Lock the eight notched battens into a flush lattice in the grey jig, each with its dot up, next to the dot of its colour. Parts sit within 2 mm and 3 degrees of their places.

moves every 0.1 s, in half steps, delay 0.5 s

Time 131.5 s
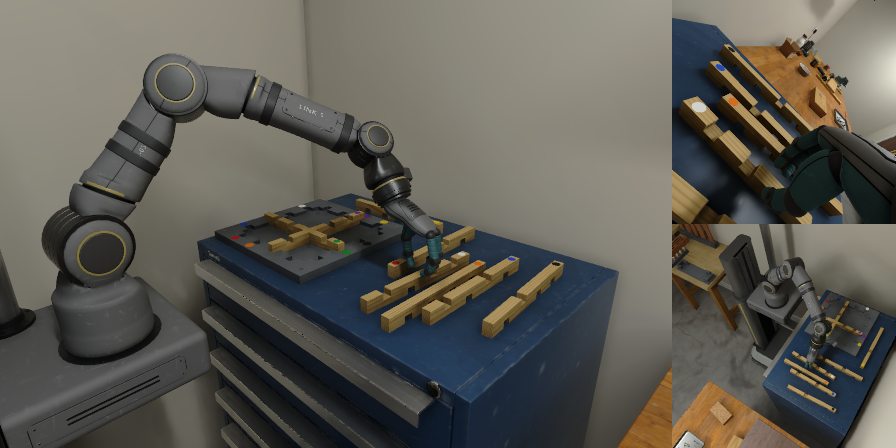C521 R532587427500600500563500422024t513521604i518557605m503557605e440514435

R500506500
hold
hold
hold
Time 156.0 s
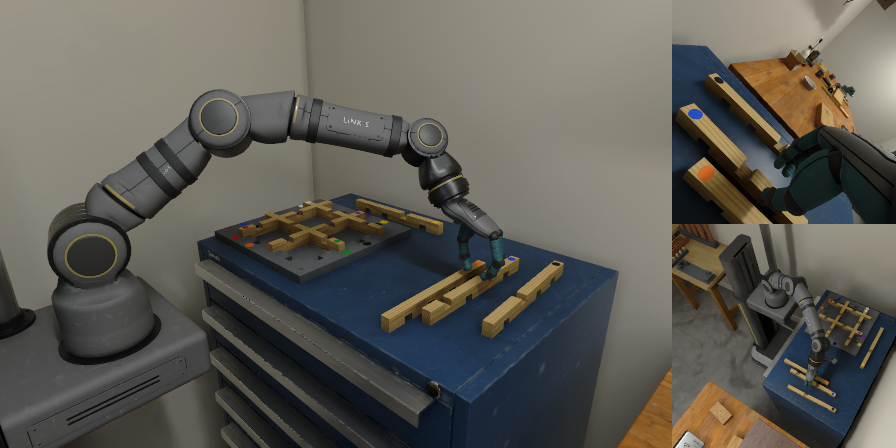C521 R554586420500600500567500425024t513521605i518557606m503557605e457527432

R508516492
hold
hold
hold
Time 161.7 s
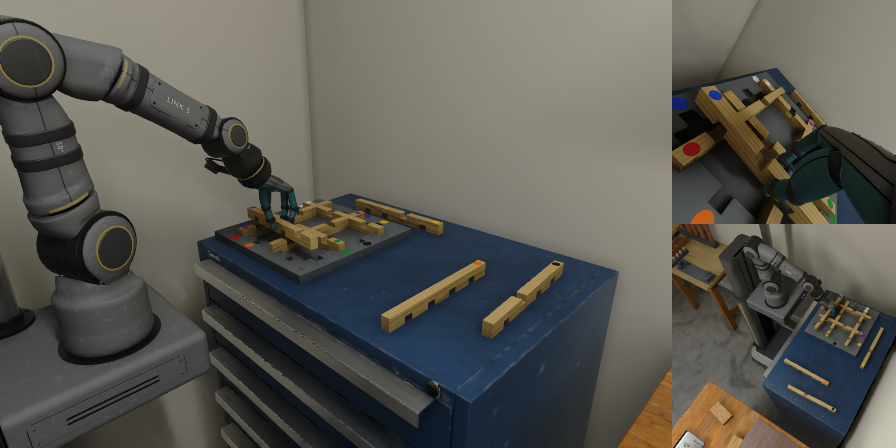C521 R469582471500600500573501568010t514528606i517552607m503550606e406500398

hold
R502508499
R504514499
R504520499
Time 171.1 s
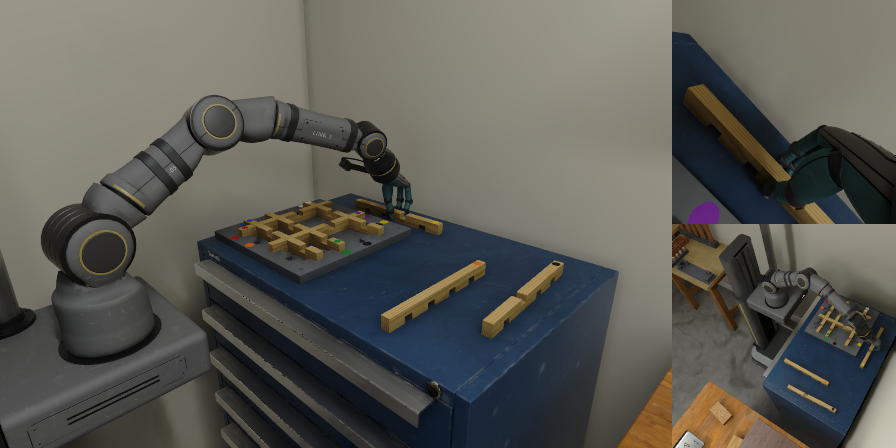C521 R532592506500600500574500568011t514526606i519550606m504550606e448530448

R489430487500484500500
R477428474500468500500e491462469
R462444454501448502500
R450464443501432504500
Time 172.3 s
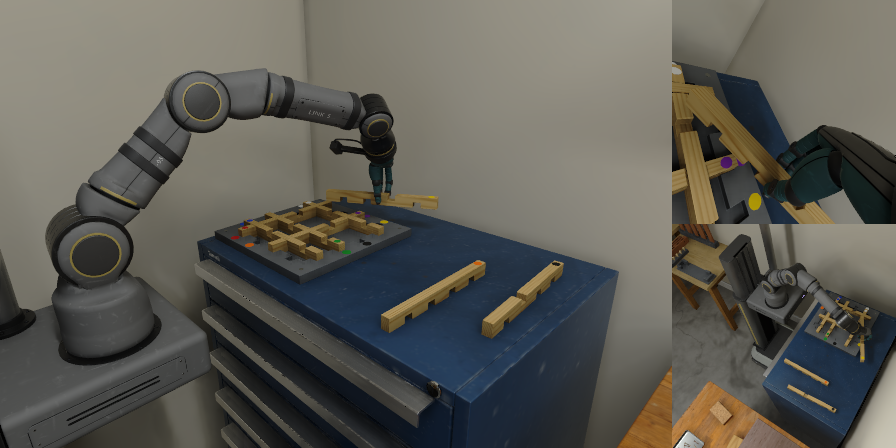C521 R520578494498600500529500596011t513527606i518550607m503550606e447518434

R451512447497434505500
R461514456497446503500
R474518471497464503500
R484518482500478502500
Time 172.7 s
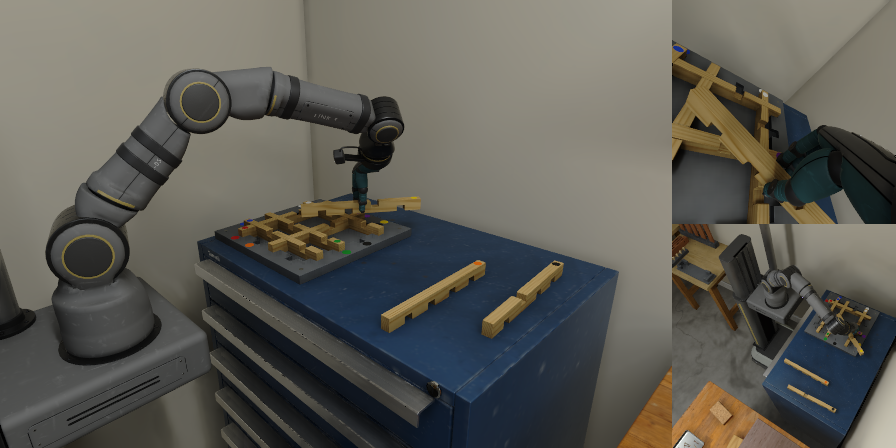C521 R509578482496600499478500598011t513527606i518550607m503550606e449517428

R492514492500490502500
hold
hold
hold
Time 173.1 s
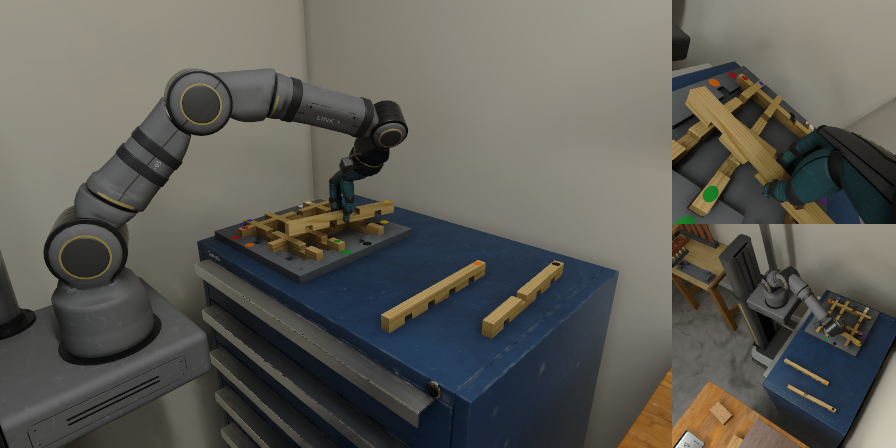C521 R500580472495600495440501580011t513527606i518550607m503550606e450517426

R502500499500496500500
R502502499500494500500
R500506498
R500512498
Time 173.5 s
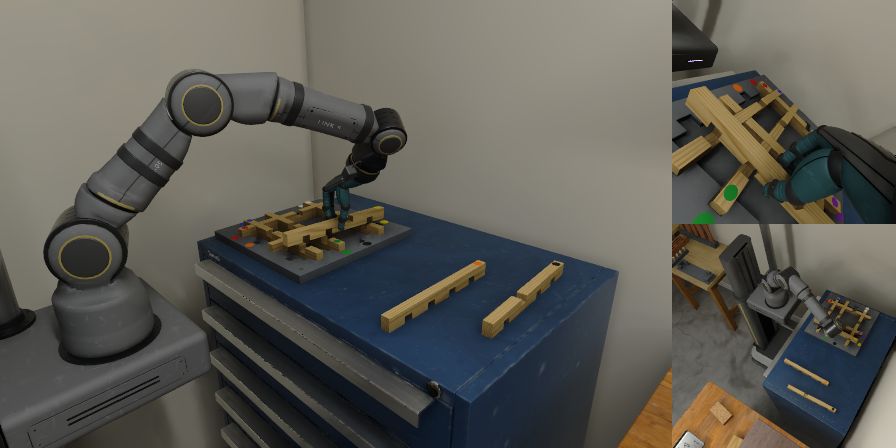C521 R498583469495600494432501574011t513527606i518550607m503550606e450518426

R500518498
R500518500
R500514502
R498508501
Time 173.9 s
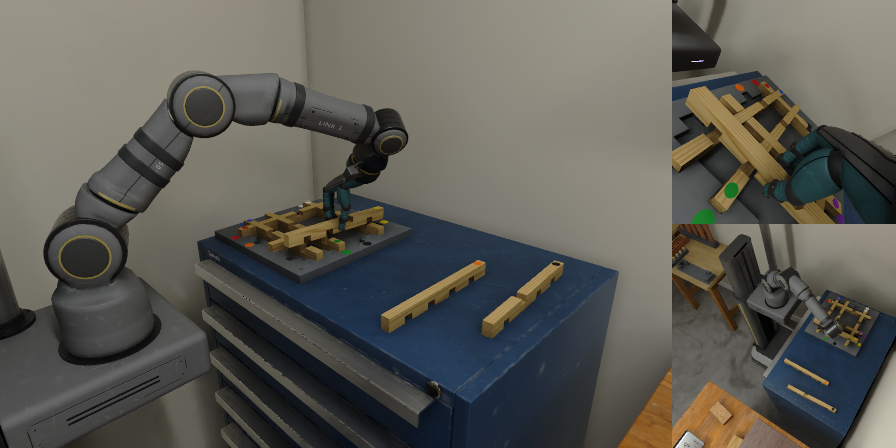C521 R498583469495600494431501572011t513527606i518550607m503550606e451518426

R500504500
R503502497
R503502497
R503502497
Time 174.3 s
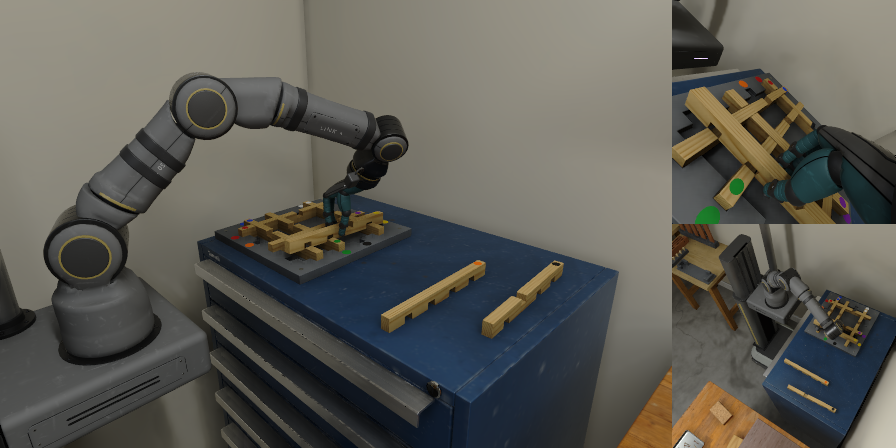C521 R498586469495600494431501572011t513527606i518550607m503550606e451519427

hold
R500500502500500498500
R498502501503500497500
R498506501
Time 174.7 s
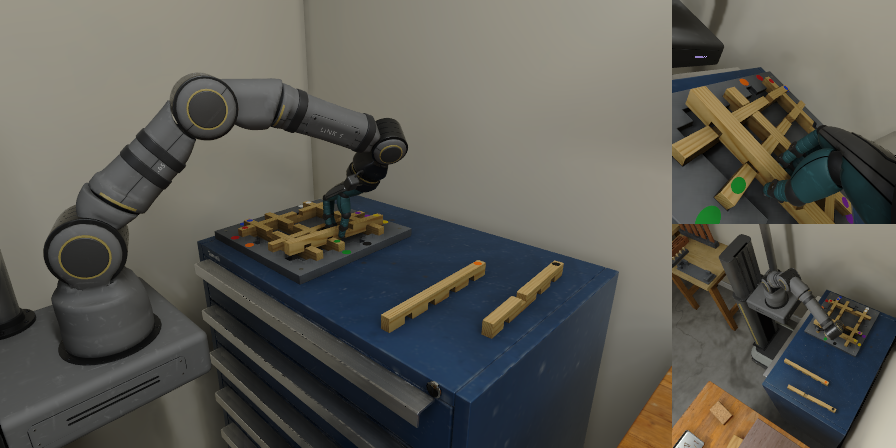C521 R498587469495600494431501572011t513527606i518550607m503550606e452519427

R500506500503500497500
R500504502503500497500
R502502500
R503502497502500499500
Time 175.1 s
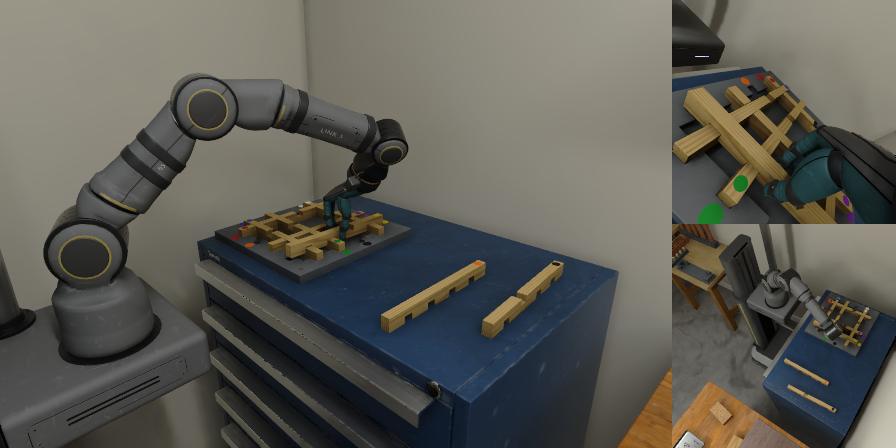C521 R498587469495600494430501572011t513527606i518550607m503550606e452519427

R503502497
R498502500
R498506500
R498510500
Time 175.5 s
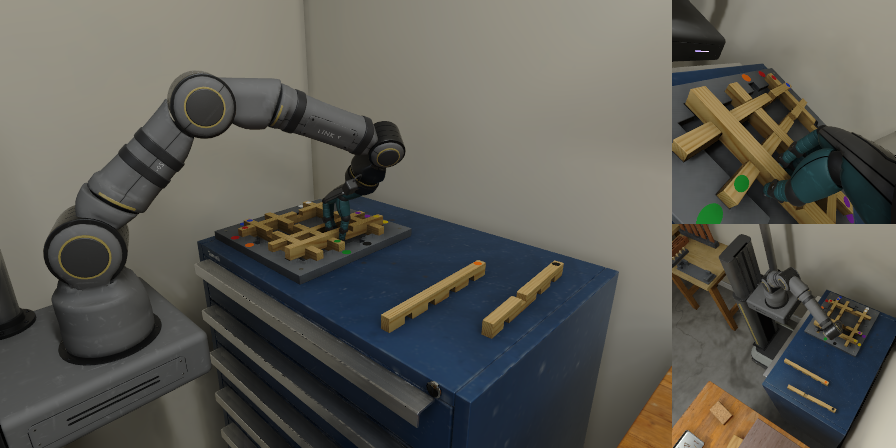C521 R498588469498600496431501572011t513527606i518550607m503550606e451518426

R500510500
hold
hold
Rt498503499i499493498m501499500
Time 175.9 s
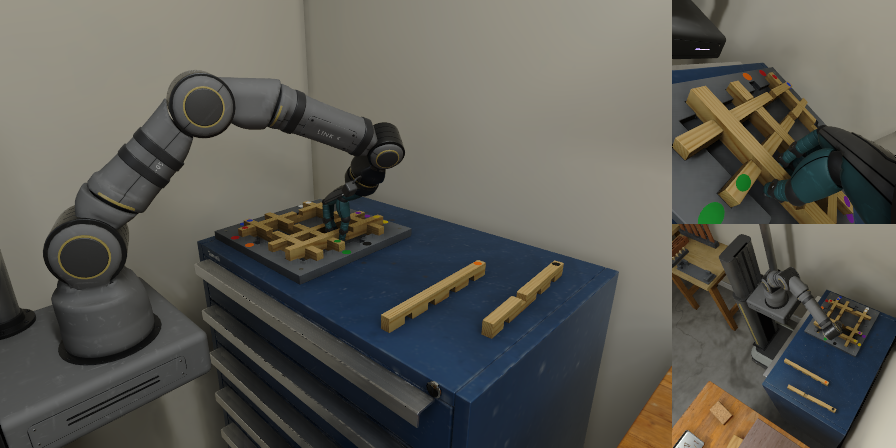C521 R498589469498600497431501572011t513527606i518550607m503550606e451518426

R500500500t499501500i500497500m500499500
R500496500t500499500i500501500m500501500
R500488498i500502500
R500470498t500500499i500503499m500502499
R504452499t500499500i500503500m500503500
R516438504502498499500t500495499i500506499m500506499
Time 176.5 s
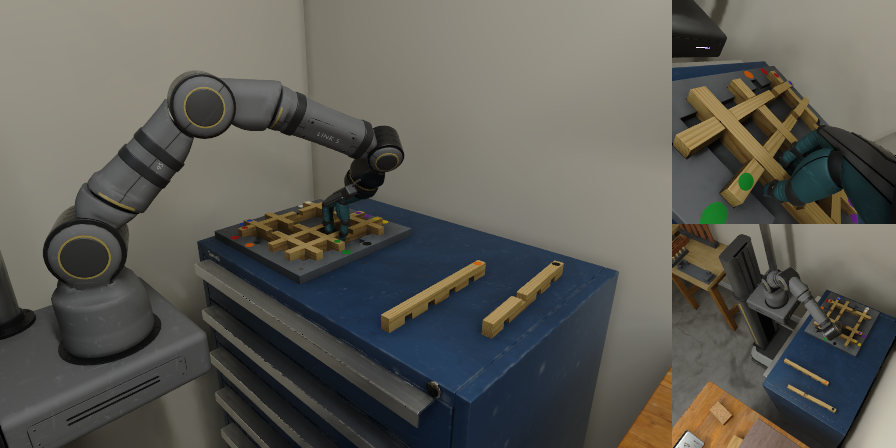C521 R498590469498600497430501572012t513526606i518550607m503550606e451518426

R531436508t500493499i500508499m500509500
R542454512505496497500t500495499i499506499m500506500
R542478512505496497500t500498499i499503499m500503500
R529496507
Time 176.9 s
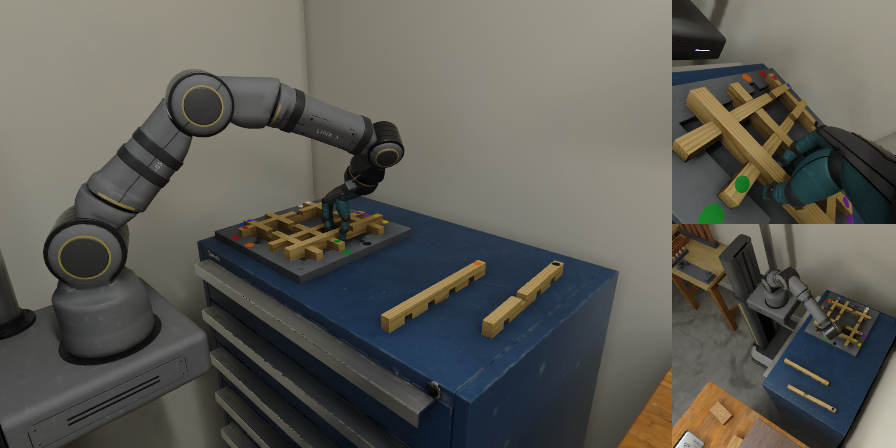C521 R498587469498600497430501572015t513524606i518552606m503552606e450518426

R514500503i500499500
hold
hold
hold
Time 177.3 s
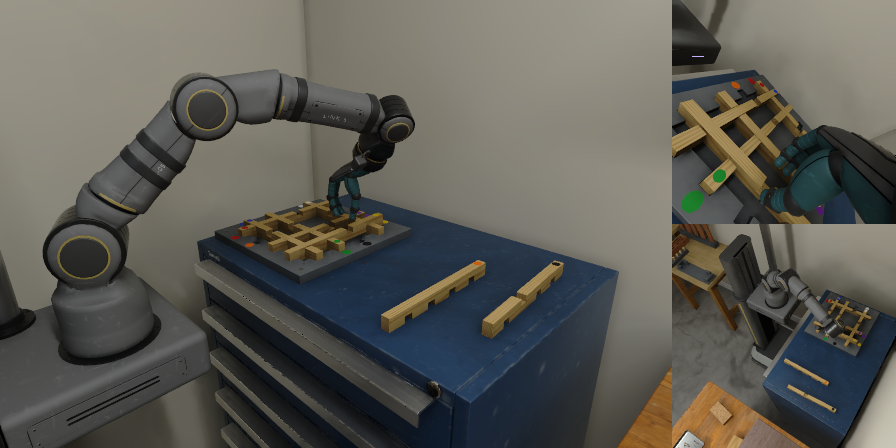C521 R503577471499600499429500571028t513519605i518560606m503560606e452519426

hold
B500494500
B500484500
B500472500
B500462500
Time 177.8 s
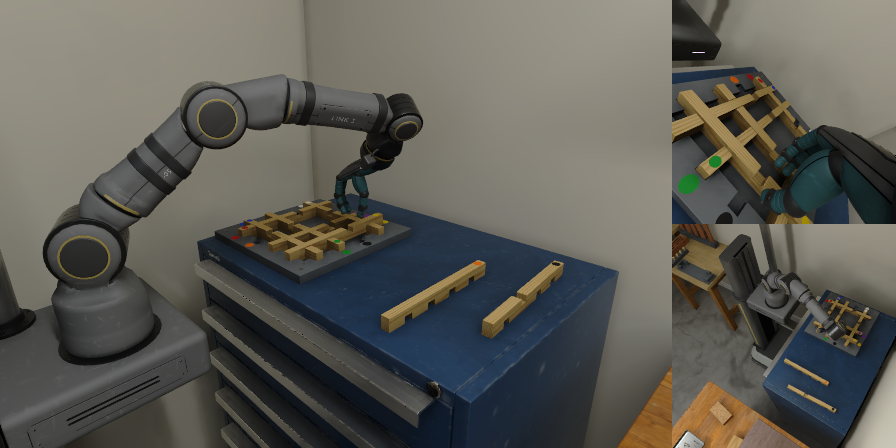C521 R506577472500600500429500570027t513519604i518559605m503559605e455522427

B500452501
B500444501
B500437501
B499433500
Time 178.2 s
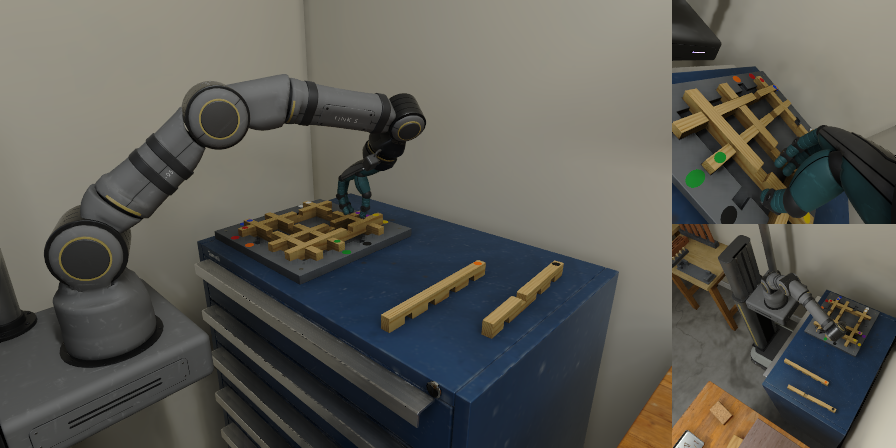C521 R508577469500600500429500570027t513519604i518559605m503559605e456522425

B499430500
B500430500
B500431501
B500435501
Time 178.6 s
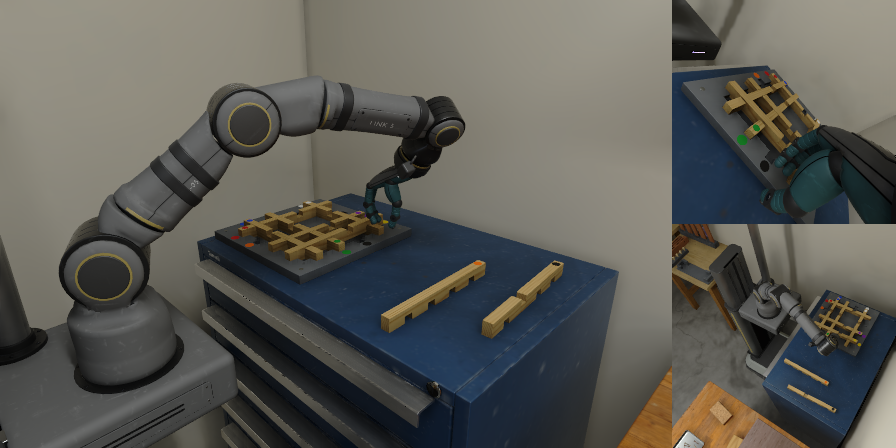C521 R522577454500600500429500570027t513519604i518559605m503559605e469522411

B500440501
B500447500
R500500502 B500456500
B500467500
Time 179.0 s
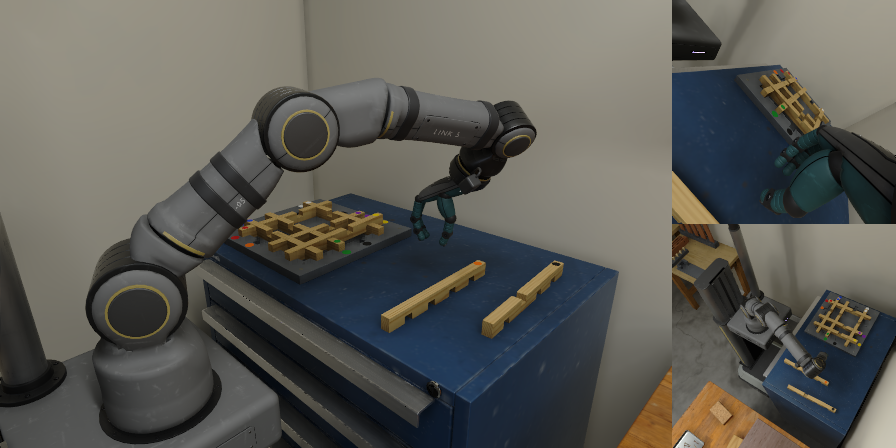C521 R541577433500600500429500570027t513519604i518559605m503559605e488522390

B500478500
B500489500
hold
hold
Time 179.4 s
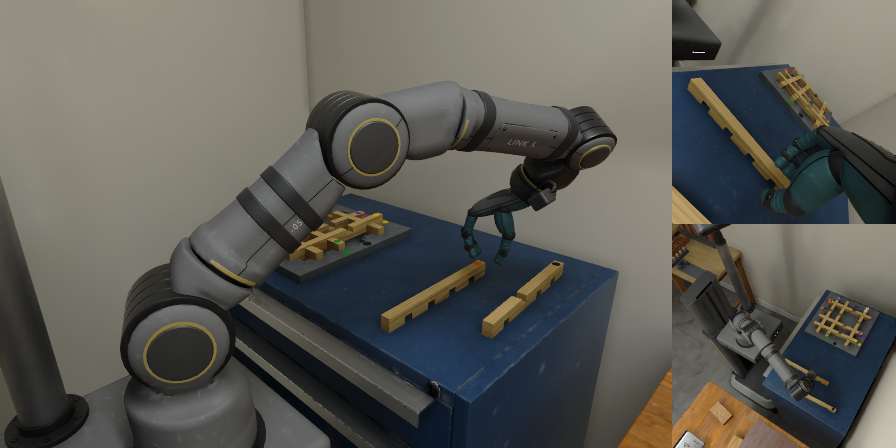C521 R557577415500600500428500570027t513519604i518559605m503559605e505522372

hold
hold
R512506503
R523516506
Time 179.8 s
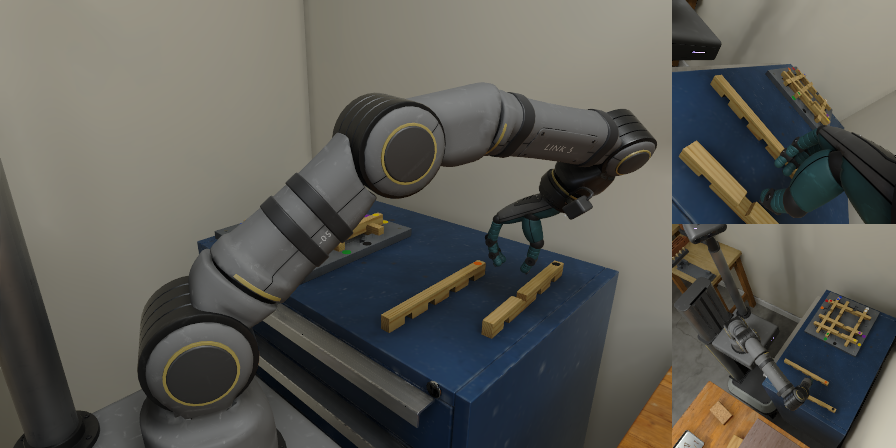C521 R563577409500600500428500570027t513519604i518559605m503559605e512522364

R536526511
R542530512
R536528511
R527524507
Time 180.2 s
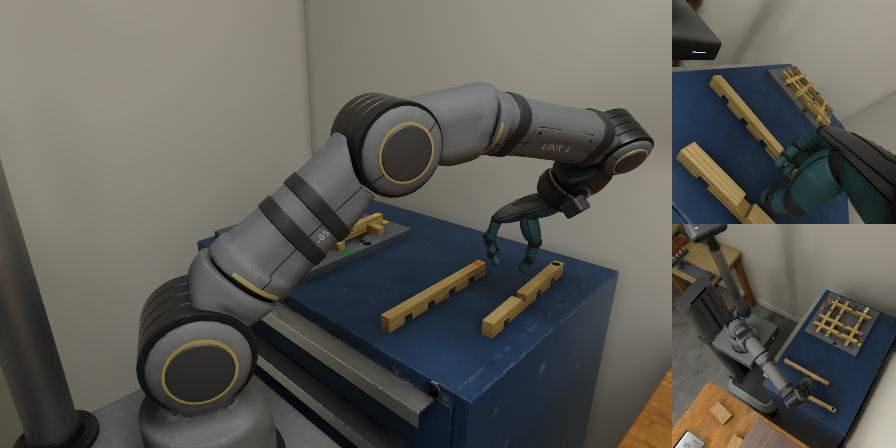C521 R563577410500600500428500570027t513519604i518559605m503559605e512523365

R514514503
hold
R502500500500502500500
R500500500
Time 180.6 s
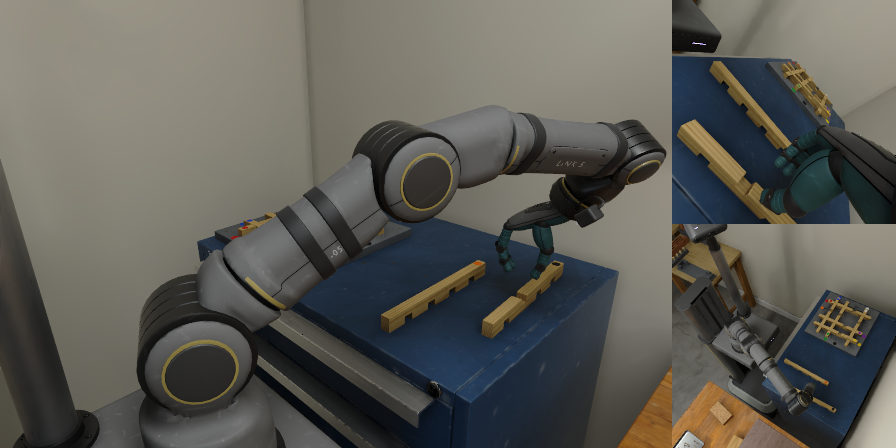C521 R569582412500600500428500570027t513519604i518559605m503559605e517529366

hold
hold
R500510500
R500524500
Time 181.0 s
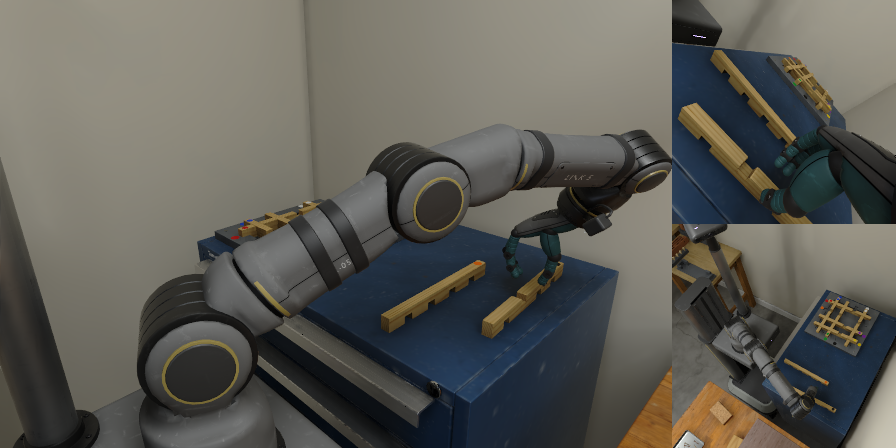C521 R571584412500600500428500570027t513519604i518559605m503559605e520535368

R500536500500498500500
R500538500
R500530500
R500520500
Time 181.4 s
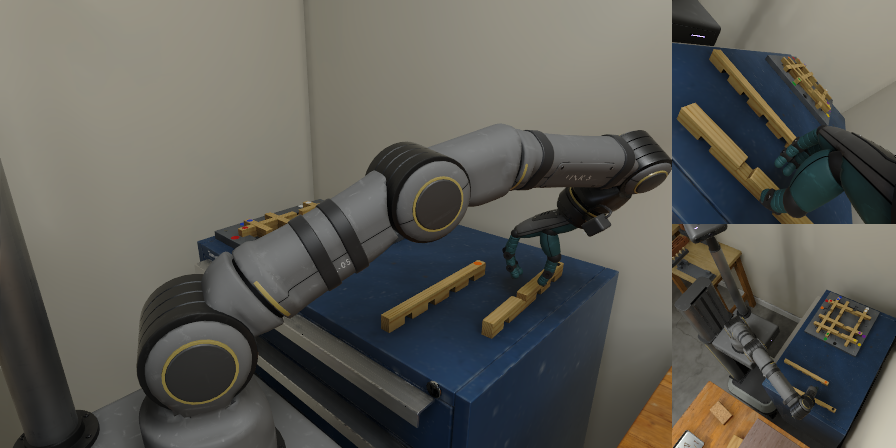C521 R571584412500600500429500570027t513519604i518559605m503559605e520535367

R500510500
hold
hold
hold
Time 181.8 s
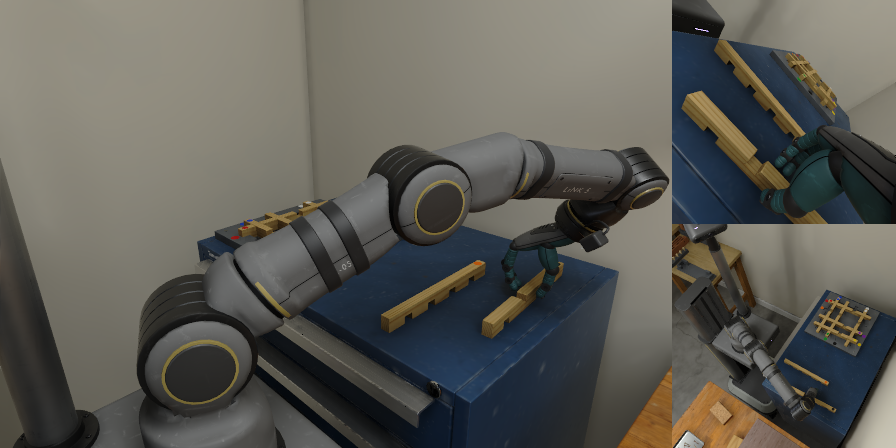C521 R571591412500600500428500570027t513519604i518559605m503559605e520536368

Rt500506500i500494500m501494500
Rt501511500i500492500m501490500
Ri500492500
Ri500493500m500494500
